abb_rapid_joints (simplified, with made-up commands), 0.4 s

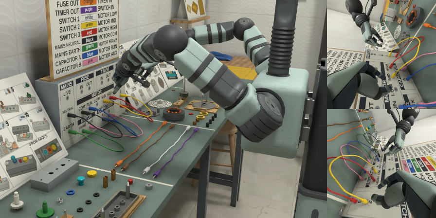R joints 139 44 35 91 11 -24 -100, 615 -217 169, 48 0 -87, 33 93 19, 9, tips 14 24 104, 13 56 105, 5 36 58, -8 34 52. L joints 132 14 48 89 13 -5 -77, 616 -25 177, 52 -1 -85, -32 92 -21, 9, tips 14 -24 104, 13 -55 105, 6 -36 58, -8 -34 52. Torso joints 658. Base. Camera -45 1185 566, 34 -88 -32, -93 -37 3
T_ROB_R: MoveAbsJ [138.6,44.0,34.6,90.8,10.7,-24.4,-100.2], v10, fine, tool0;
T_ROB_R: g_MoveTo 9.3;
T_ROB_R: Set_thumb [13.8,24.0,103.9];
T_ROB_R: Set_index [13.2,55.6,105.5];
T_ROB_R: Set_middle [5.4,36.2,57.8];
T_ROB_R: Set_ring [-8.1,33.8,51.6];
T_ROB_L: MoveAbsJ [132.3,13.8,47.7,88.6,13.1,-4.7,-77.2], v10, fine, tool0;
T_ROB_L: g_MoveTo 9.3;
T_ROB_L: Set_thumb [13.6,-23.5,104.0];
T_ROB_L: Set_index [12.8,-54.6,105.1];
T_ROB_L: Set_middle [5.7,-36.1,58.0];
T_ROB_L: Set_ring [-8.1,-34.5,51.7];
Set_torso [658.1];
Set_base [0.0,0.0,0.0];

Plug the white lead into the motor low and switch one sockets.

T_ROB_R: MoveAbsJ [153.1,39.0,34.3,114.0,30.7,1.8,-73.4], v300, fine, tool0;
T_ROB_R: g_MoveTo 10.5;
T_ROB_R: Set_thumb [12.5,22.6,104.9];
T_ROB_R: Set_index [13.8,55.9,105.2];
T_ROB_R: Set_middle [5.4,35.1,60.8];
T_ROB_R: Set_ring [-8.1,33.5,55.1];
T_ROB_L: MoveAbsJ [146.7,15.1,47.3,108.2,35.3,5.8,-52.6], v300, fine, tool0;
T_ROB_L: g_MoveTo 10.4;
T_ROB_L: Set_thumb [13.1,-22.8,104.0];
T_ROB_L: Set_index [12.8,-55.6,105.1];
T_ROB_L: Set_middle [5.6,-36.9,61.6];
T_ROB_L: Set_ring [-8.1,-34.2,54.7];
